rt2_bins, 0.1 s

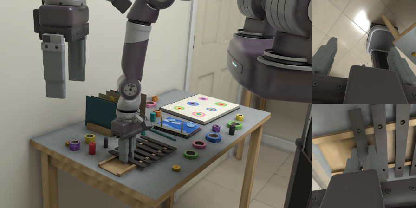R 420 -58 23, -1 0 -100, -55 -84 0, 17. L 466 340 361, 0 0 -100, 0 -100 0, 94. Base. Camera 284 873 515, 6 -95 -32, -99 -8 6

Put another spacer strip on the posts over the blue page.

0 128 126 132 128 128 128 255 128 128 128 128 128 128 0 128 128 128
